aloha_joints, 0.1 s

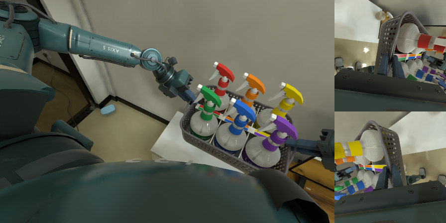R joints 64 63 -83 107 -76 40 34, 463 -160 948, 22 67 -70, 0 -72 -69, 12. L joints 89 62 -113 108 -64 29 29, 462 163 950, 23 -67 -71, 0 -73 69, 12. Torso joints 452. Base. Head 32 52. Camera 95 41 1372, 52 33 -79, 53 -85 0
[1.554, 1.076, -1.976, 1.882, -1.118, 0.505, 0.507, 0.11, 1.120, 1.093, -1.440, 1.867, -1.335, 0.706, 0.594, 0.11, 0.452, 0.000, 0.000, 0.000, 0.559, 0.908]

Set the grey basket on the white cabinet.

[1.566, 1.078, -1.985, 1.891, -1.137, 0.506, 0.526, 0.00, 1.129, 1.096, -1.445, 1.879, -1.356, 0.708, 0.617, 0.00, 0.452, 0.024, 0.001, 0.000, 0.557, 0.907]
